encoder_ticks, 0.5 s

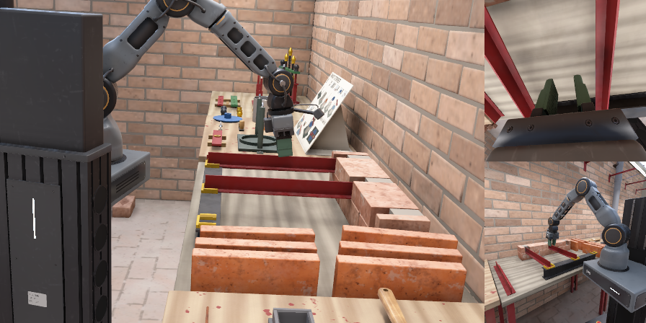R joints 67 32 100 -2 39 10, 251 -464 924, 5 -16 -99, -97 -25 0, 30. Torso joints 496. Base. Camera -1250 -672 1298, 94 20 -26, 23 -97 6
2813,2410,3187,2027,2487,2158,30,496,0,0,2048

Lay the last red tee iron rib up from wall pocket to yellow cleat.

2650,2464,3111,1977,2501,2351,30,496,0,0,2048
